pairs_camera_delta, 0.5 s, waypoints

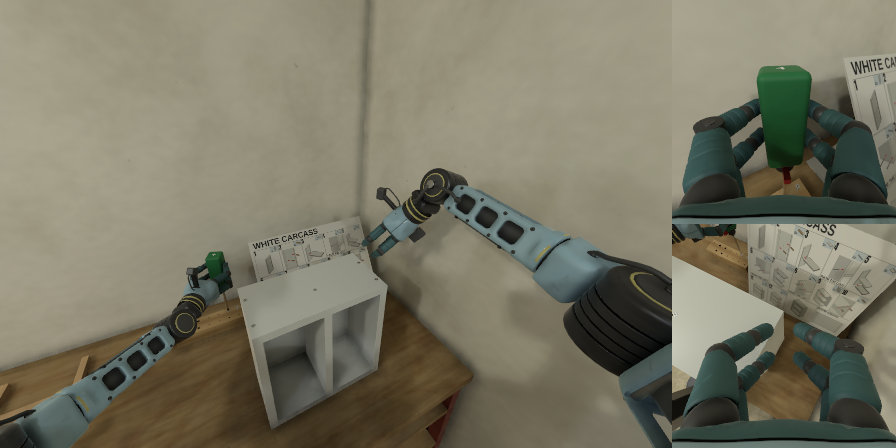R 96 51 638, -51 55 66, 55 -38 75, 20, tips 18 -18 131, 19 18 131, -19 18 131, -19 -19 131. L -359 142 769, 1 -43 90, 100 3 0, 35, tips 19 24 129, 19 -27 131, -19 -26 131, -19 25 131. Base. Head -1 27. Camera 681, 0 -89 -45

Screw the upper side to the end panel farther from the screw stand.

R: position x=+0 y=+0 z=+0 rotation rx=+0.3 ry=+0.4 rz=+0.3 grip=-1 thumb thumb_x=+0 thumb_y=+0 thumb_z=+1 index index_x=+0 index_y=+0 index_z=+0 middle middle_x=+0 middle_y=+0 middle_z=+0 ring ring_x=+0 ring_y=+0 ring_z=+0 | L: position x=-1 y=+2 z=+2 rotation rx=-0.2 ry=+0.2 rz=+0.0 grip=-14 thumb thumb_x=+0 thumb_y=-40 thumb_z=-25 index index_x=-1 index_y=+57 index_z=-47 middle middle_x=-1 middle_y=+56 middle_z=-48 ring ring_x=-1 ring_y=-55 ring_z=-46 | base forward=+0 left=+0 turn_left=+0.0
